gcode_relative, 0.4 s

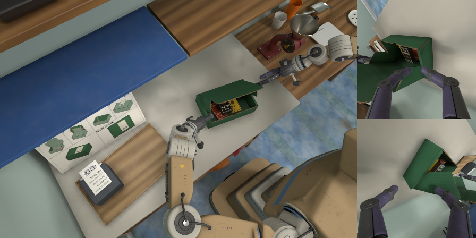R 496 -136 962, 36 62 -69, -32 78 53, 79, tips 0 -48 146, 0 48 146. L 496 178 971, 23 -70 -67, 37 70 -61, 21, tips 0 19 145, 0 -19 146. Base. Camera 250 484 1874, 31 -22 -93, -58 -82 0

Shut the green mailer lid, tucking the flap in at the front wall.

T1 G91 G1 X66.7 Y61.0 Z-6.1 A7.6 B9.9 C1.5 S79.7
T2 G91 G1 X-0.7 Y12.5 Z19.9 A-8.8 B28.9 C8.3 S22.4
